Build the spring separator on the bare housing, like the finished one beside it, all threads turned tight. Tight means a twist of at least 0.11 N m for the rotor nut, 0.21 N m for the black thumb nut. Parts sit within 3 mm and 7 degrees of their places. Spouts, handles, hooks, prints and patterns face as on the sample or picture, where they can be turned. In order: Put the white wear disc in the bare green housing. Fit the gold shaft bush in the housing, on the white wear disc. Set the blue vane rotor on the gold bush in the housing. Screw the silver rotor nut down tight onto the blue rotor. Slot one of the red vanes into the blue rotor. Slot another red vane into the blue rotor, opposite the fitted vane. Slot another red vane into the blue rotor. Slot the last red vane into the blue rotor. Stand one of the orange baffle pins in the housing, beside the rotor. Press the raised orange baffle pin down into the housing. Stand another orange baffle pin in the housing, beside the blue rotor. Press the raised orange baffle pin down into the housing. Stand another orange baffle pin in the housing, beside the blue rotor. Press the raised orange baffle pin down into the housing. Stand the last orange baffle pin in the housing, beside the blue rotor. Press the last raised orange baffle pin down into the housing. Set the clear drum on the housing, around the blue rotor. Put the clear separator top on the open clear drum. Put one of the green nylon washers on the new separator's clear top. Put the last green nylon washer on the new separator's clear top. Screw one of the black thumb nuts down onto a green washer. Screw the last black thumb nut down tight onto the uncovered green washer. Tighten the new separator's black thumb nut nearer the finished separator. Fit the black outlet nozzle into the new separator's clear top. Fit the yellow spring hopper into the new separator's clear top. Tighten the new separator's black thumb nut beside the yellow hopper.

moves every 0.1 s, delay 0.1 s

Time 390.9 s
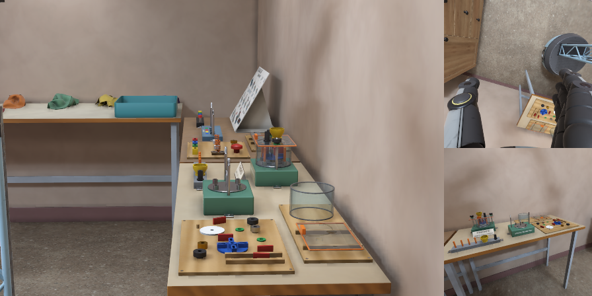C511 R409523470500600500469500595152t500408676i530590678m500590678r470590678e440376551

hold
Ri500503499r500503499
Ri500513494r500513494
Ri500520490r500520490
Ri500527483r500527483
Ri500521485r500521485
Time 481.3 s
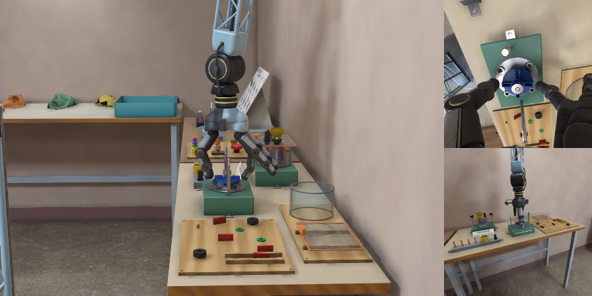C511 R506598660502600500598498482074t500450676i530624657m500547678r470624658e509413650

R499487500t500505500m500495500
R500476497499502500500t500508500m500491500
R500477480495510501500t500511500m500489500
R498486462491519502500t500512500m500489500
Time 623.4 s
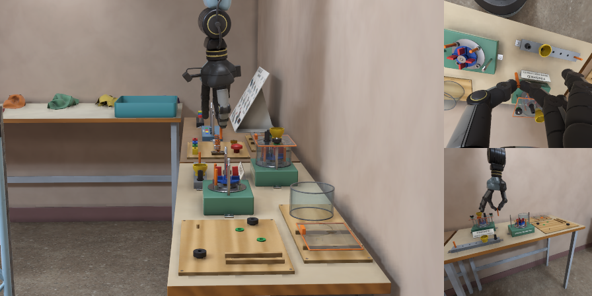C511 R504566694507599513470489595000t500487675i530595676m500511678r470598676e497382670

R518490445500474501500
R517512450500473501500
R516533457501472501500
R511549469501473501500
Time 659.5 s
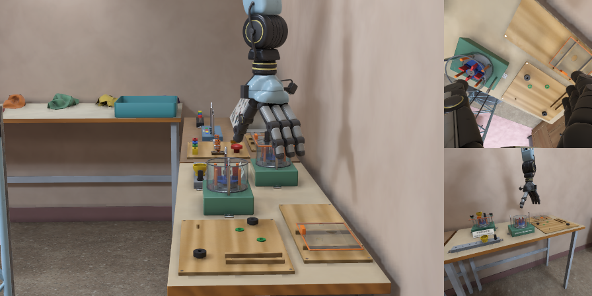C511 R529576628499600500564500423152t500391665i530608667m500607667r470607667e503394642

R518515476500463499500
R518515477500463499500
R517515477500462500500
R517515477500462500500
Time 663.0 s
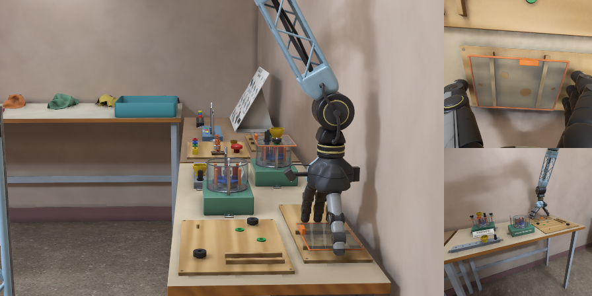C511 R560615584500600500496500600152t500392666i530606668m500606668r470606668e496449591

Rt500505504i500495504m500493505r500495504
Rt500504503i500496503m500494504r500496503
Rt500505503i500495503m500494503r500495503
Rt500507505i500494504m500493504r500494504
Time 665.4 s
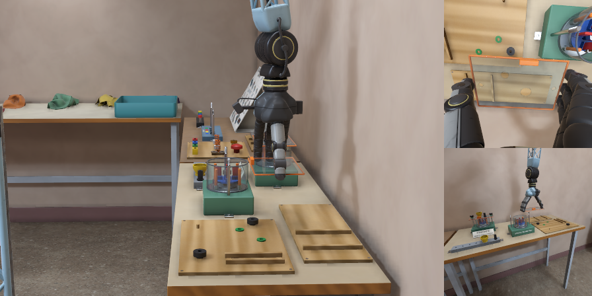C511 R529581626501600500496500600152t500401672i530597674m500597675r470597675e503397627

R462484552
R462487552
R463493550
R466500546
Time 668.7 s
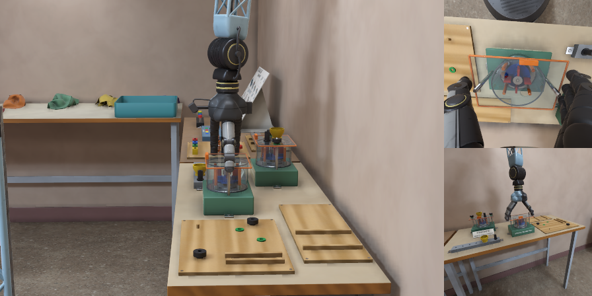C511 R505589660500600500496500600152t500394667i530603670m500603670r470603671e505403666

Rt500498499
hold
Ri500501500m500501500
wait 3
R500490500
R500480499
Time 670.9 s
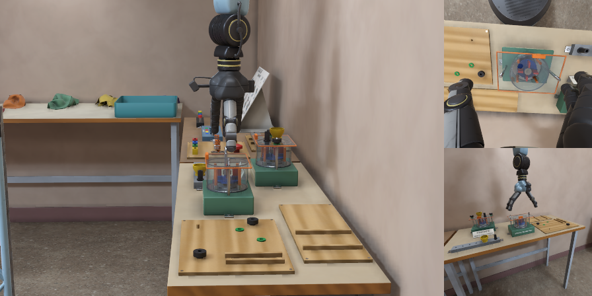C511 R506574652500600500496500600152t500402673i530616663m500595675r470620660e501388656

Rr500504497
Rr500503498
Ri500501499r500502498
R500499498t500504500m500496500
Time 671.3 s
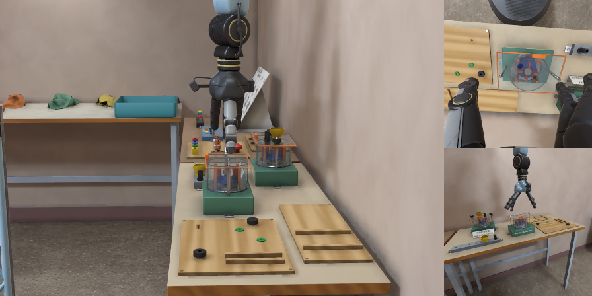C511 R506574652500600500496500600152t500407676i530624657m500591678r470624657e501388656

R501496494500499500500t500507500m500493500
R501495488501497500500t500510500m500491500
R502497482501495500500t500510499m500490499
R503499477500494500500t500510499m500490499
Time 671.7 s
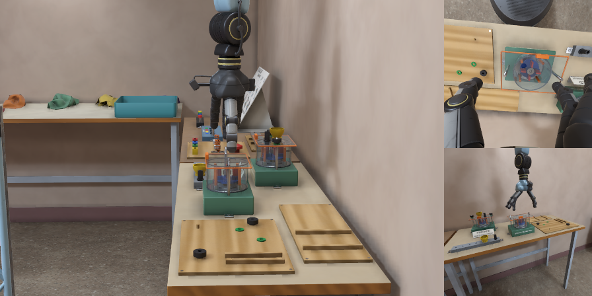C511 R506572648500600501492499600139t500418676i530624657m500580679r470624657e501387650

R504501472500492500500t500508500m500490500
R504502468500491500500t500507500m500490500
R504503465500490500500t500506500m500489500
R505503464500489500500t500507500m500489500
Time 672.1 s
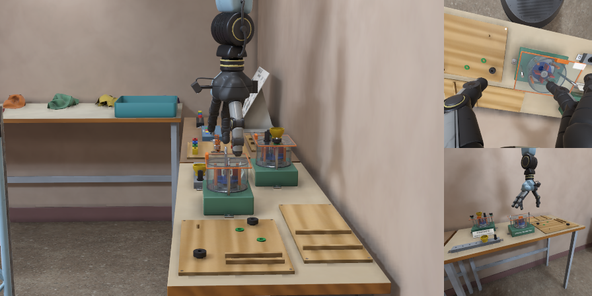C511 R508573635500600500479500598116t500427676i530624657m500566678r470624657e501388638

R505504464500489500500t500507500m500489500
R504505464500489500500t500508500m500489500
R504505463500489500500t500508500m500489500
R504507463500489500500t500509500m500489498
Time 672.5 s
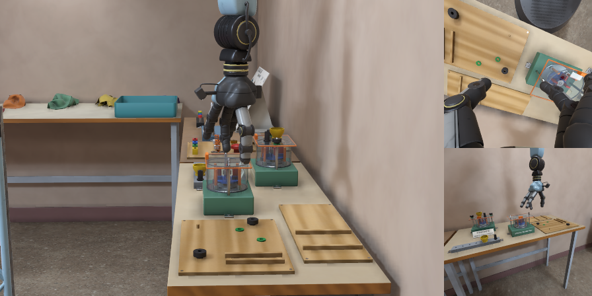C511 R510575620499600500463499593095t500435676i530624657m500553678r470624657e499390621

R505510465500490500500t500509500m500489493
R504515468500490500500t500509500m500489488
R503521472500489500500t500509500m500490485
R503528478500489499500t500509499m500490489
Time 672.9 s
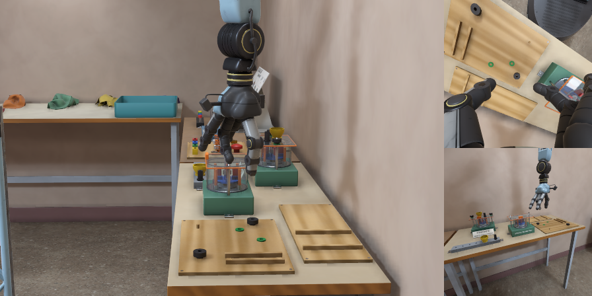C511 R512581606499600500449499586069t500445676i530624657m500537666r470624657e497396605

R502533485500489499500t500509495m500490494
R501535492500489500500t500510490m500490498
R501535497500490500500t500511486m500490499
R500535500499492499500t500510486m500495500
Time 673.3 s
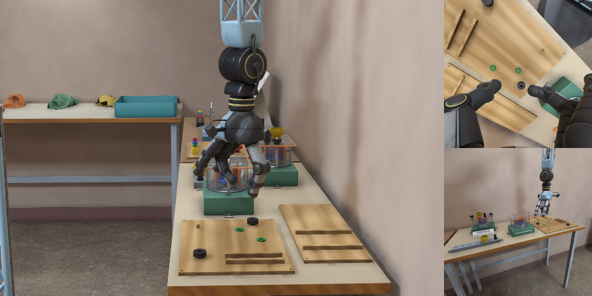C511 R512595602499600501436499577043t500458667i530624657m500525660r470624656e499411601

R500535502499495499500t500510491m500496501
R501532504t500508496
R500527503t500507499m500498500
R499521502t500506500
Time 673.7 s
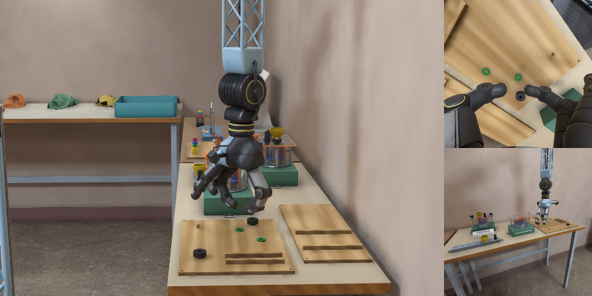C511 R512609602499600500433499574029t500469657i530624657m500521661r470624657e503424606

R500515502t500506501
R500509501t500505501
Rt500505500
R500501500t500501499i500500501m500497499r500500501
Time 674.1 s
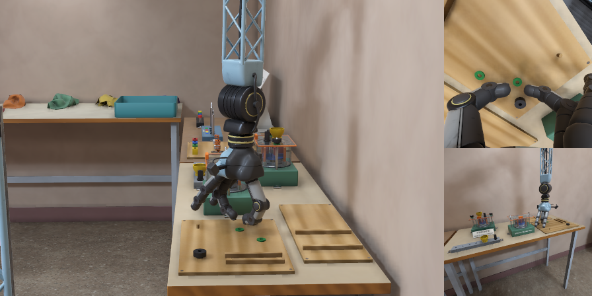C511 R512614603499600500433500574022t500475658i530624657m500521660r470624656e504428608

Rt500503497i500497503m500491496r500498503
Rt500499500i500500501m500499500r500500501
Rt500501501m500503501
R500501500i500501499
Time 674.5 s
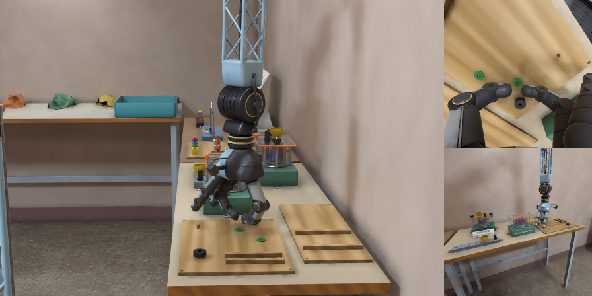C511 R512614603500600500433500574018t500476657i530624657m500518659r470624657e504428609

R500506500
R501511500i500502498
R501512500
R500510501
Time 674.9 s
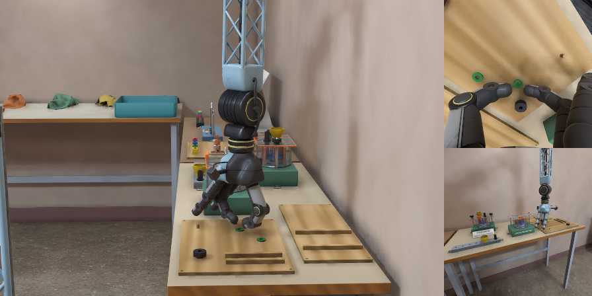C511 R512617603500600500433500574020t500477658i530622659m500520660r470624658e504432608

hold
R500501500
hold
hold
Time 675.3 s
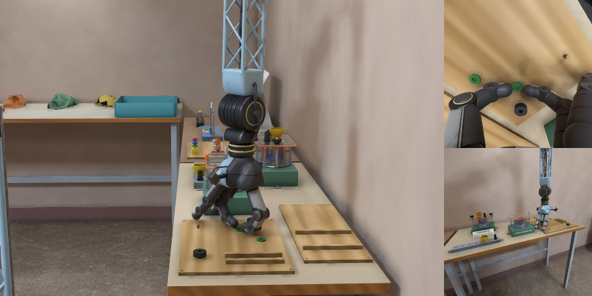C511 R512618603500600500433500574020t500477658i530623659m500520660r470624658e504433608

Rt500504500i500502498m500497500
Rt500505500m500495500
Rt500505500
Rt500504500m500495500
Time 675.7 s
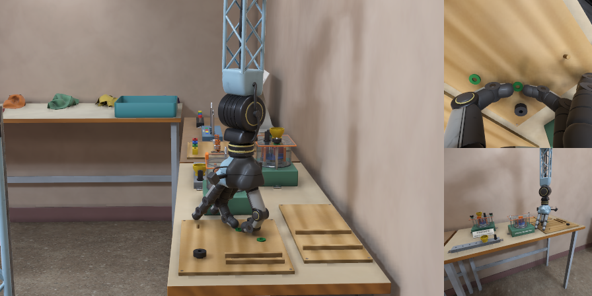C511 R512618603500600500433500574012t500481658i530622660m500517660r470624658e504433608

Rt500499500m500499500
Rt500500498i500502498m500497498r500500499
Rt500502498i500498502m500495497r500496504
Ri500495504r500493506
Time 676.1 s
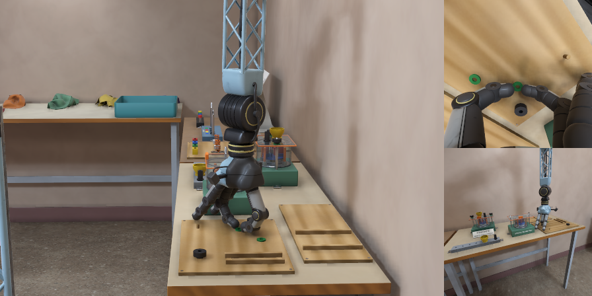C511 R512618603500600500433500574012t500481658i530620661m500516660r470621661e504433608

R500496500500499500500i500493505r500493505
R500488500t500503498i500494505r500494505
R500475501500499500500i500492505m500495498r500495504
R500461502500497500500i500493505r500494504
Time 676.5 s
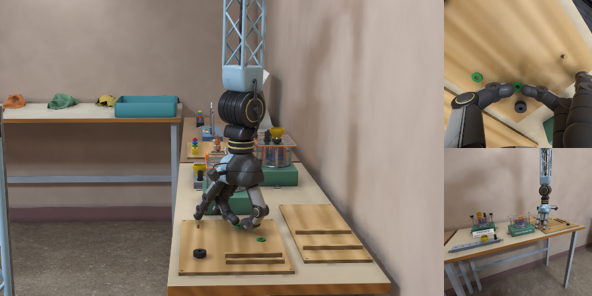C511 R512613603500600500432500574012t500481658i530613667m500516660r470613666e504428609

R499449505500495500500r500497502
R498442509500494500500i500495503
R498440516500494501500i500497501
R497442523500494501500
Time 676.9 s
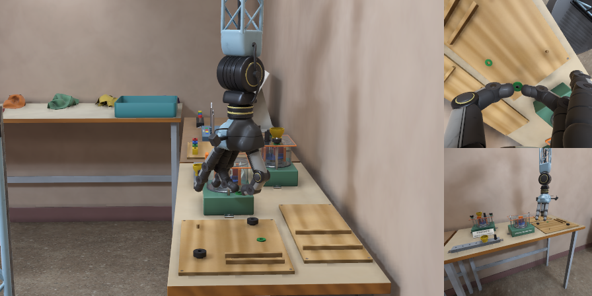C511 R512591607500600500427500568012t500481658i530605671m500516660r470607671e502405612

R496449533500494501500i500497502
R494459545500494501500i500495503
R494473553500495501500
R494488556500495501500
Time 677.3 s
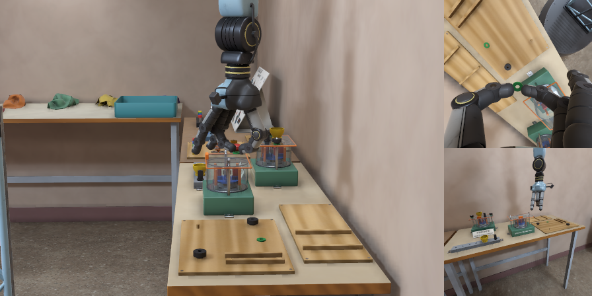C511 R510573624500600500421500562012t500481658i530601674m500516660r470607671e500388628

R493499556500495501500e505499557
R493505558500494501500
R494507559500494500500
R494508562500494500500
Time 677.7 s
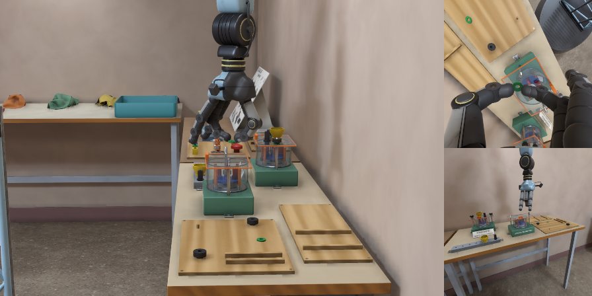C511 R508574648499600500417500555012t500481658i530600674m500516660r470607671e502389653

R493508562500494500500
R493510560500495500500
R495511554500495500500
R496513539500496500500
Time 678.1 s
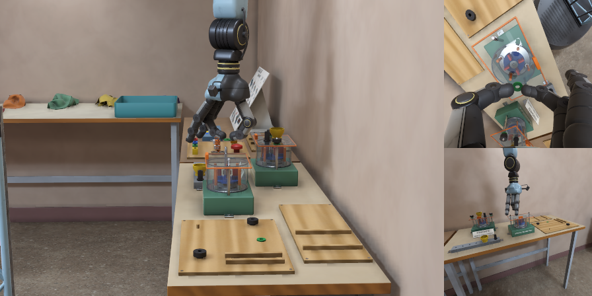C511 R505578673499600499413500549012t500481658i530600674m500516660r470607671e499393677

R497513523
R499508509501499500500
R500503503
hold
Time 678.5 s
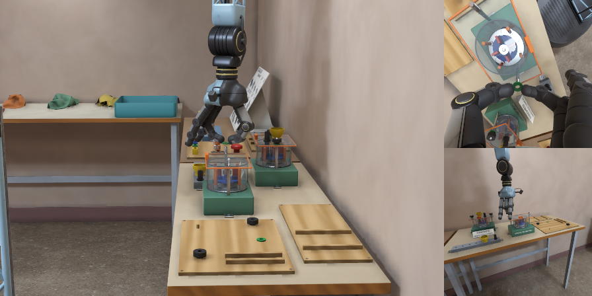C511 R505582679499600500412499547012t500481658i530600674m500516660r470607671e499396683

R500500500
R500500500
R500502500500500499500
R500505500501500499500
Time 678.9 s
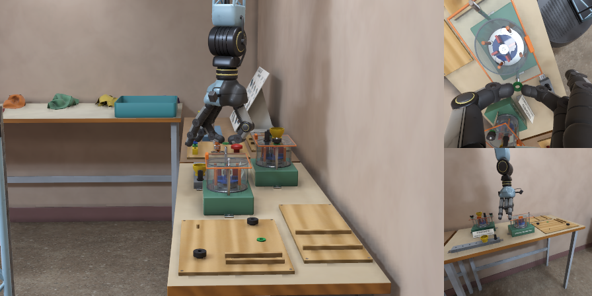C511 R505582679500600500412500547012t500481658i530600674m500516660r470607671e499397684

R499507501
R500508499
R500511499
R500513500
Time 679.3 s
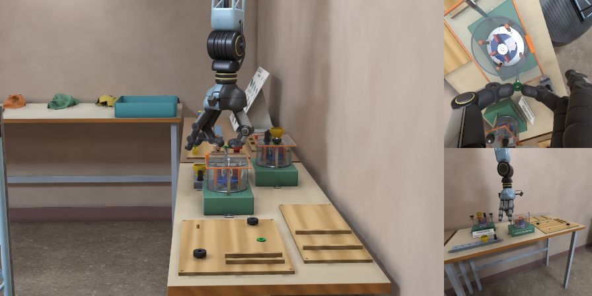C511 R505586679500600501412500547012t500481658i530600674m500516660r470607671e499400685

R500511500
R501506500
hold
hold
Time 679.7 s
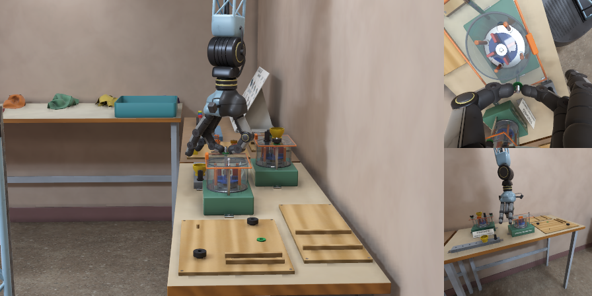C511 R505589679500600501412500547012t500481658i530600674m500516660r470607671e500403686

hold
hold
R499500499
hold
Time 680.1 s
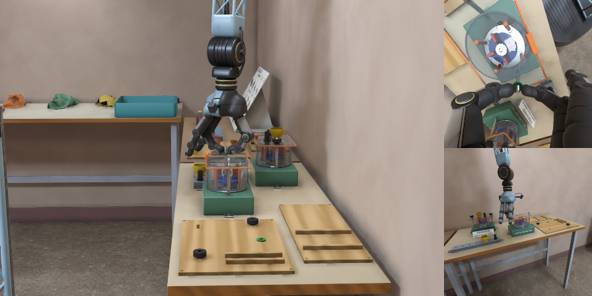C511 R505589679500600501412500547012t500481658i530600674m500516660r470607671e500403686

hold
hold
Rt500501500m500497499r500502499
Rt500500501m500499500r500501500
Rt500499500m500501500
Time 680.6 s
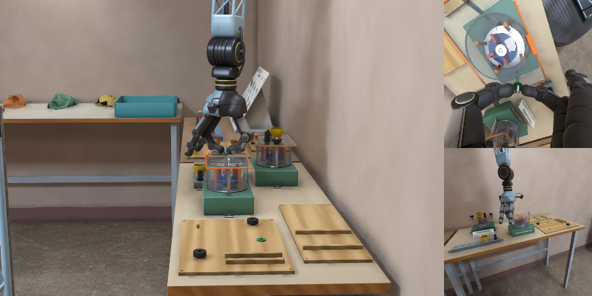C511 R504589679500600501412500547012t500480658i530600674m500516660r470608671e500403686

hold
Rt500498500m500502500
Rt500497500i500504498m500504500r500504498
Rt500497500m500504500
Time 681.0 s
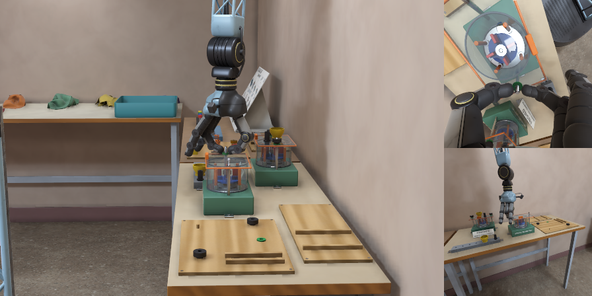C511 R504589679500600501412500547016t500479658i530601674m500518660r470607671e500403686

Rt500497500
Ri500502499r500501499
Rt500499500r500499501
Rt500501500i500509494r500506496
Rt500501500i500513491r500511492
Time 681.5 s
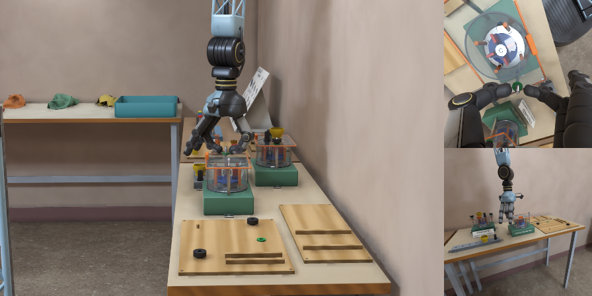C511 R504589679500600501412500547021t500476658i530605672m500521660r470610669e500403686

R500493500i500514490r500508494
R500481500i500511491r500506495
R503474489500501500500i500507494r500505495
R507473468500502500500i500505496r500505496
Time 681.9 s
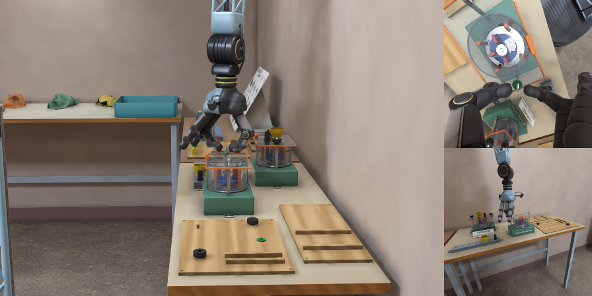C511 R505584679500600501411500547020t500477658i530621660m500521660r470619662e499397684

R510481448500503500500
R513492438500503500500i500501499
R513502436500503501500r500505496
R513507438
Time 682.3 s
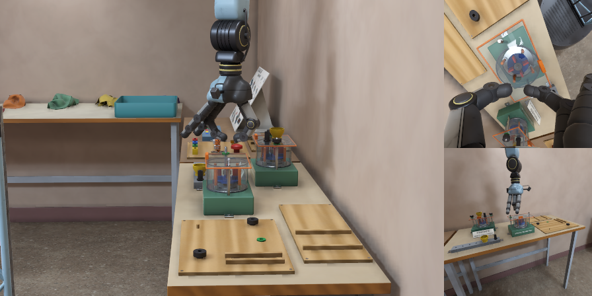C511 R509578658500600500413500550020t500477658i530624658m500521660r470621660e503393660

R513508439500502500500
R512508443500503500500
R512507445500503500500
R512507446500503500500
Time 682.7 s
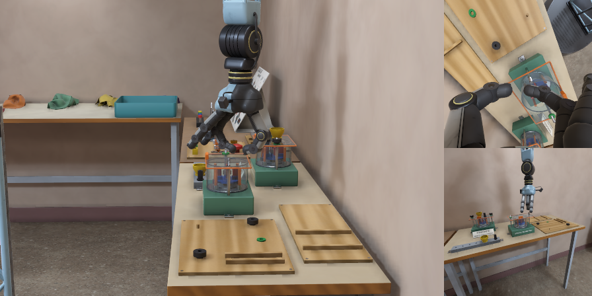C511 R514581633500600500415499553020t500477658i530624657m500521660r470625657e503396630

R512508444e490510437
R512511443500502499500
R513514442500503499500
R512523442500503500500
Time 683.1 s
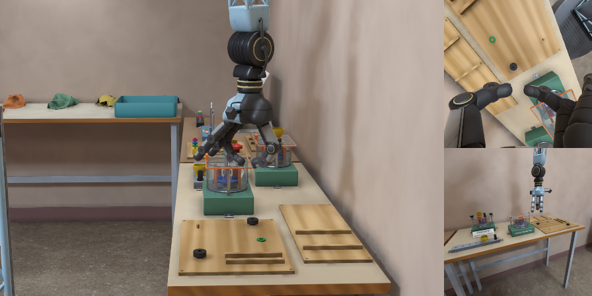C511 R519585609500600500417500556020t500477658i530624657m500521660r470625657e498402603

R511532445500503500500
R509543456500503500500
R507551470499503499500
R504549483499502499500
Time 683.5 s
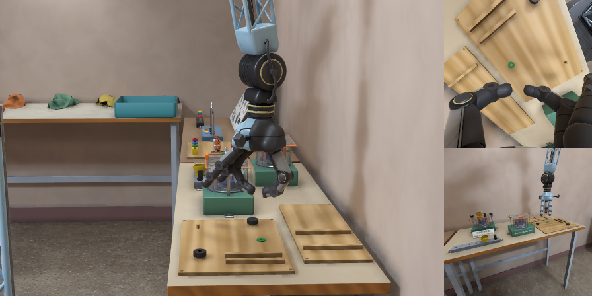C511 R523599589499600501420499559020t500477658i530624657m500521660r470625657e492421582

R502538493499502499500
R501522498
R500509501
R500502501
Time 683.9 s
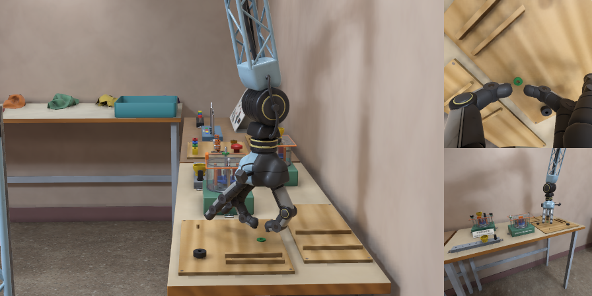C511 R524613585499600500421499561020t500477658i530624657m500521660r470625657e492432582

hold
hold
R500503501
R500509501
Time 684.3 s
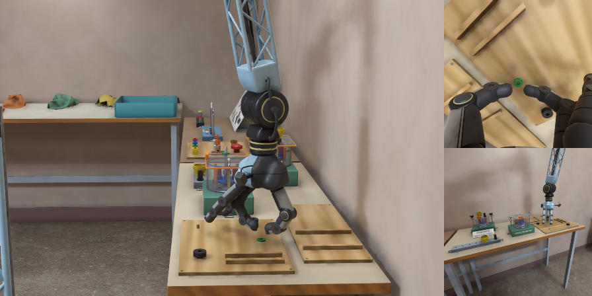C511 R524613585500600500421500561020t500477658i530624657m500521660r470625657e492433583

R499513501
R500511501
R500507501
hold
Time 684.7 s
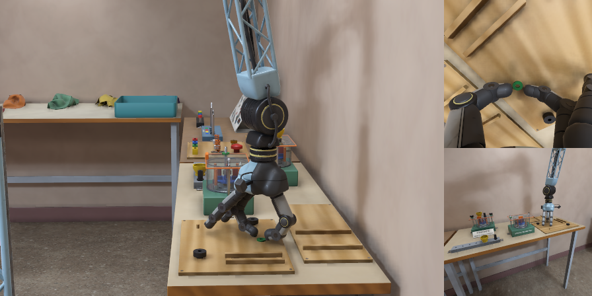C511 R524618586500600500421500561020t500477658i530624657m500521660r470625657e493437583

hold
hold
Rt500504500m500496500
Rt500505500m500495500
Rm500495500
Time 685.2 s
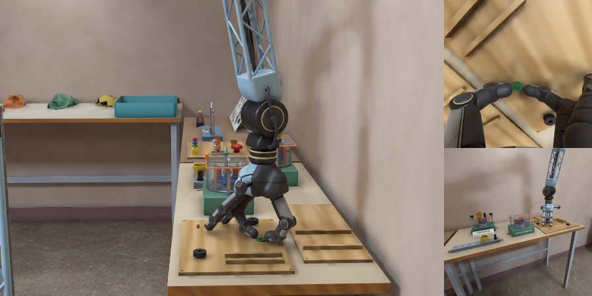C511 R524618586500600500421500561016t500479658i530624657m500519660r470625657e493437583

Rt500504500m500495500
Rt500500499m500497498r500499501
Rt500501498i500494505m500495496r500495504
R500496500i500493506r500493506
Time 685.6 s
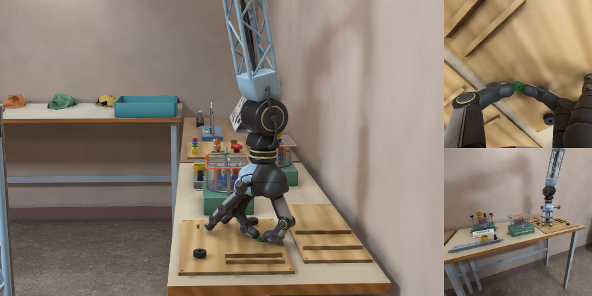C511 R524618586500600500421500561013t500480658i530624657m500517661r470624657e493437583

R500487500500499500500t500504498i500492506m500494498r500493506
R499474502500498500500i500492506r500492506
R498462505500496500500i500492506m500495498r500492506
R495452514500494500500i500492505r500492506
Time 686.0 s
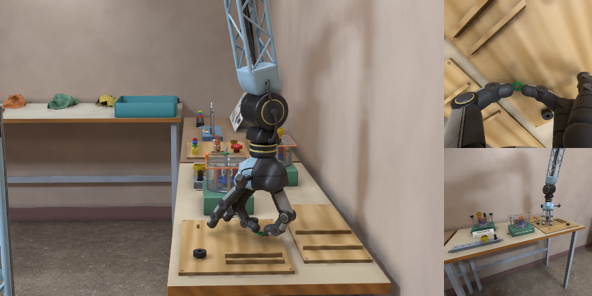C511 R523611586500600500420500560013t500480658i530614665m500516661r470615665e493427584

R492448524500493501500i500492505r500492505
R489451535500492501500i500492505r500496503
R486457543500492501500i500492504r500498501
R484466549500492501500r500498501
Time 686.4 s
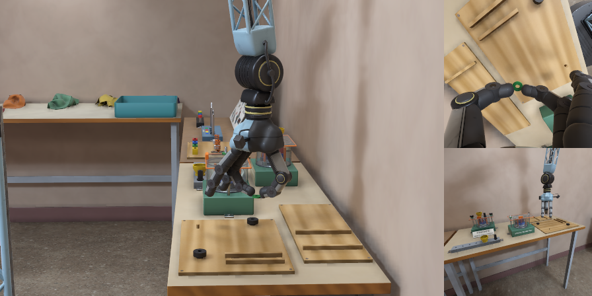C511 R520591597500600499414501551013t500480658i530604672m500516661r470608670e496405597

R483473553500492501500r500500499
R482480553500492501500r500498501
R482484552500493501500r500497502
R483487551500493501500r500495503
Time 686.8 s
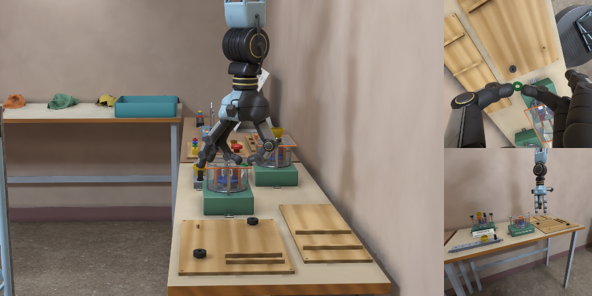C511 R513580619500600499409500541013t500480658i530600673m500516661r470605671e502394625

R484492551500493501500r500497501
R485499547500494501500e503499558
R489510533500496500500r500498500e504510542
R494516517500497500500e505516525
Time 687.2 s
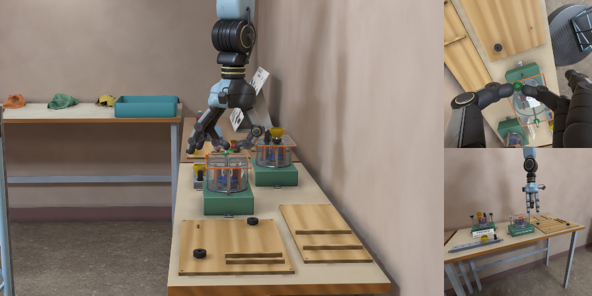C511 R507578639499600499405500532013t500480658i530600673m500516661r470601673e503393650

R498512506e504513510
R500504501e501504502
Re500501499
hold
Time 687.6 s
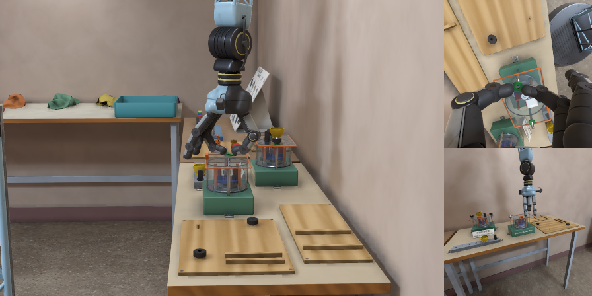C511 R506582642499600499405500530013t500480658i530600673m500516661r470599673e504397652

R500500500
R500503500500500499500
R500504500500500497500
R499505501
